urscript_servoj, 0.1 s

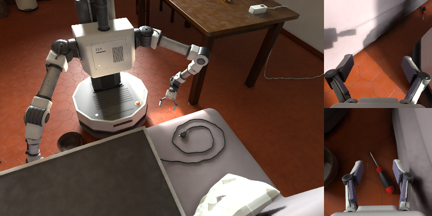R joints 65 33 52 58 -70 8, 412 -399 141, 0 77 -64, 100 0 0, 62. L joints 80 52 117 99 -67 -38, 306 323 265, 60 -60 -53, -71 -71 0, 96. Torso joints 216. Camera 1262 -254 1465, -59 33 -73, 43 90 7
servoj([1.1359, 0.5687, 0.9156, 1.0082, -1.2167, 0.1351]) # right
rq_move(89) # right
servoj([1.3984, 0.9026, 2.0428, 1.7317, -1.1651, -0.6547]) # left
rq_move(0) # left
set_torso([0.216])

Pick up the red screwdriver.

servoj([1.1509, 0.5738, 0.9345, 1.0010, -1.2111, 0.1310]) # right
servoj([1.4090, 0.9150, 2.0535, 1.7274, -1.1524, -0.6617]) # left
set_torso([0.188])
